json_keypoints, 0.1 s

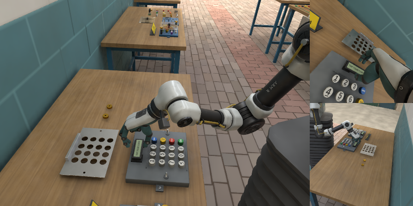R 443 -345 62, 2 -1 -100, 92 -40 2, 43, tips 16 18 124, 24 75 125, 6 75 125, -10 41 59, -22 41 53. Base. Camera 566 179 608, -27 -77 -58, -95 32 2
{"arm": {"points": [439.6, -344.7, 181.7, 413.8, -332.9, 61.0, 471.2, -357.9, 62.6], "thumb": [15.5, 17.7, 124.1], "index": [24.2, 75.3, 125.3], "middle": [6.5, 75.4, 125.0], "ring": [-9.9, 41.5, 58.7], "little": [-21.8, 40.6, 53.4]}, "base": [0.0, 0.0, 0.000]}

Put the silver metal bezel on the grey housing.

{"arm": {"points": [447.7, -347.5, 193.3, 421.0, -335.4, 72.5, 480.2, -361.1, 74.1], "thumb": [14.7, 17.4, 124.0], "index": [24.2, 76.6, 125.3], "middle": [6.5, 76.9, 125.0], "ring": [-10.0, 40.6, 63.6], "little": [-21.9, 40.4, 55.8]}}
